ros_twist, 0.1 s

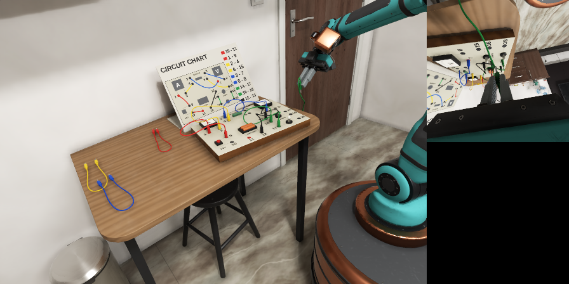R 391 215 912, -32 69 -64, -90 -43 0, 10. Base. Camera -513 671 1298, 85 -8 -52, -18 -97 -15

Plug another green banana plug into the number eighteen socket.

twist: {linear: {x: -0.070, y: 0.042, z: -0.146}, angular: {x: 0.00, y: 0.00, z: 0.00}}
gripper: {position: 0.000}
cmd_vel: {linear: {x: 0.000, y: 0.000}, angular: {z: 0.00}}
